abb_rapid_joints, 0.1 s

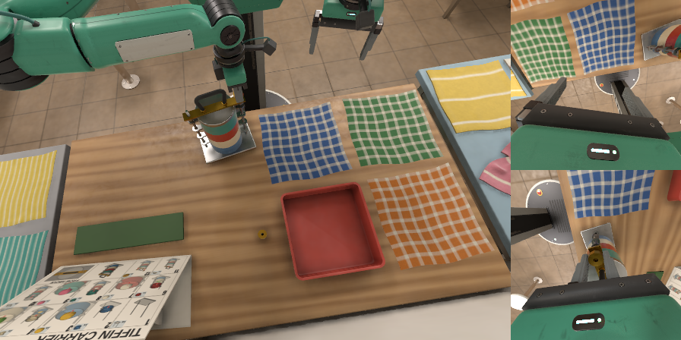R joints 95 26 -101 130 -92 81 9, 375 -48 237, 0 0 -100, 100 8 0, 28. L joints 86 55 -73 139 99 -100 63, 375 208 330, 0 -1 -100, -36 -93 1, 110. Torso joints 717. Base. Camera 816 -29 763, -36 -1 -93, 14 99 -6
T_ROB_R: MoveAbsJ [95.4,26.2,-100.6,130.0,-91.7,80.5,8.9], vmax, fine, tool0;
T_ROB_R: g_MoveTo 27.8;
T_ROB_L: MoveAbsJ [86.4,55.1,-72.9,138.7,99.3,-100.4,63.3], vmax, fine, tool0;
T_ROB_L: g_MoveTo 110.0;
Set_torso [716.9];
Set_base [0.0,0.0,0.0];

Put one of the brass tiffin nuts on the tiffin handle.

T_ROB_R: MoveAbsJ [94.7,26.3,-100.1,130.1,-92.2,81.0,31.1], vmax, fine, tool0;
T_ROB_R: g_MoveTo 22.9;
Set_base [0.2,0.2,0.0];
